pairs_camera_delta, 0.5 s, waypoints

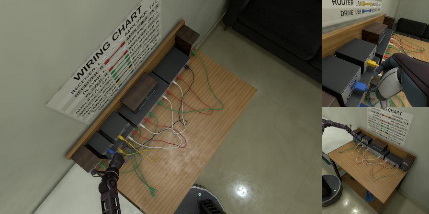R -251 250 1047, -40 -8 91, 60 -78 19, 16, tips 12 19 105, 13 60 106, 5 36 62, -8 34 55, -18 33 50. Base. Camera 1240, 0 -24 -97

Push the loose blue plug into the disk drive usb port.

position x=-4 y=+6 z=+36 rotation rx=-0.1 ry=+1.6 rz=+5.8 grip=-15 thumb thumb_x=+2 thumb_y=+12 thumb_z=-2 index index_x=+1 index_y=-13 index_z=-3 middle middle_x=+0 middle_y=+0 middle_z=+0 ring ring_x=+0 ring_y=+0 ring_z=+0 little little_x=+0 little_y=+0 little_z=+0 | base forward=+0 left=+0 turn_left=+0.0
